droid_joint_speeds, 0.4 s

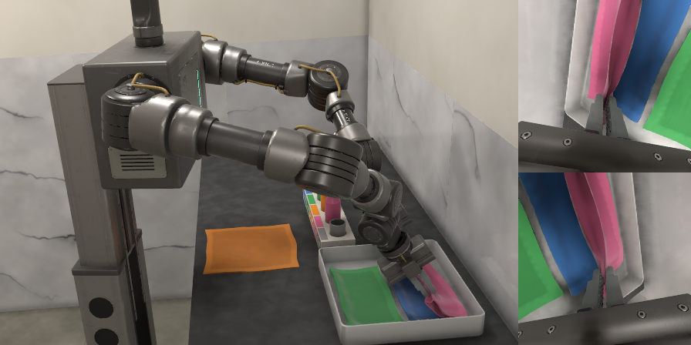R joints 82 17 -122 83 -36 -30 52, 650 -140 77, 54 8 -84, 83 12 54, 6. L joints 82 -5 -123 71 -56 -30 88, 623 31 78, 53 8 -85, -84 -13 -53, 7. Torso joints 840. Base. Camera 424 -1336 855, -10 92 -38, 99 9 -5

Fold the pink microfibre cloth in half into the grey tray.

[-0.11, 0.06, -0.07, 0.14, 0.20, -0.26, -0.05, 0.94, -0.09, -0.05, -0.11, 0.09, 0.03, -0.21, 0.17, 0.93, 0.001, 0.000, 0.000, 0.000]
